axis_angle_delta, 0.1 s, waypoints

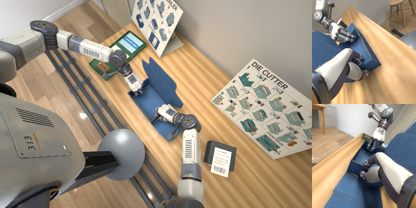R 427 -82 38, -28 26 -93, -1 96 27, 0, tips 18 43 122, 27 54 127, 7 54 126, -10 43 56, -22 42 51. L 426 123 36, 3 1 -100, 4 100 1, 4, tips 15 -32 125, 22 -51 122, 2 -50 123, -10 -44 54, -22 -41 51. Base. Camera 345 -238 798, 15 28 -95, 77 -64 -7

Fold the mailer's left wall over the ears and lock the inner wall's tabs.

right position: -0.4 -0.2 -0.4; rotation: -0.76 -0.24 0.60 0.5; gripper: 0.0; thumb: 0.0 -0.3 0.0; index: 0.0 0.3 0.0; middle: 0.0 0.2 0.0; ring: 0.0 0.0 0.0; little: 0.0 0.0 0.0
left position: -0.7 0.5 -0.8; rotation: -0.36 0.80 0.47 3.1; gripper: 0.0; thumb: 0.4 -3.2 -1.5; index: -0.1 0.5 -0.2; middle: 0.3 1.0 -0.6; ring: -0.1 0.1 0.2; little: 0.0 0.0 0.0
base: 0.0 0.0 0.0
